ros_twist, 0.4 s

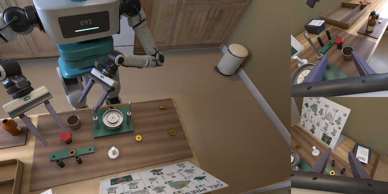R 516 -236 254, 74 24 -63, 31 -95 0, 59. L 363 -93 143, 39 -70 -60, -88 -48 0, 78. Base. Camera 840 -124 860, -48 35 -81, 44 89 12

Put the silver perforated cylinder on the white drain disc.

right_twist: {linear: {x: 0.000, y: 0.000, z: 0.000}, angular: {x: 0.00, y: 0.00, z: 0.00}}
right_gripper: {position: 0.059}
left_twist: {linear: {x: -0.005, y: -0.138, z: -0.087}, angular: {x: -0.02, y: -0.02, z: -0.24}}
left_gripper: {position: 0.081}
cmd_vel: {linear: {x: 0.000, y: 0.000}, angular: {z: 0.000}}
